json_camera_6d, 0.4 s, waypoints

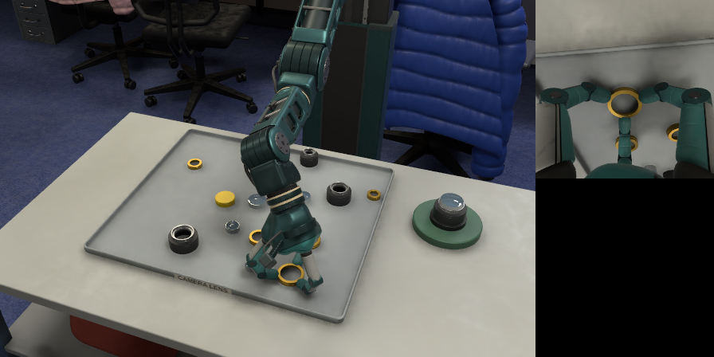R 41 175 1022, 2 81 59, -57 -48 67, 42, tips 0 -30 136, 26 15 135, -24 14 135. Base. Camera 755, -1 -80 -60
{"arm": {"position": [0.041, 0.175, 1.022], "rotation": [-0.823, 0.349, -0.449, -0.568, -0.476, 0.671], "gripper": 0.042, "thumb": [0.000, -0.030, 0.136], "index": [0.026, 0.015, 0.135], "middle": [-0.024, 0.014, 0.135]}, "base": [0.000, 0.000, 0.000]}

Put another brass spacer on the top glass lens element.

{"arm": {"position": [0.060, 0.144, 1.009], "rotation": [-0.806, 0.364, -0.467, -0.592, -0.466, 0.658], "gripper": 0.027, "thumb": [0.000, -0.013, 0.127], "index": [0.004, 0.002, 0.120], "middle": [-0.004, 0.002, 0.121]}, "base": [0.000, 0.000, 0.000]}
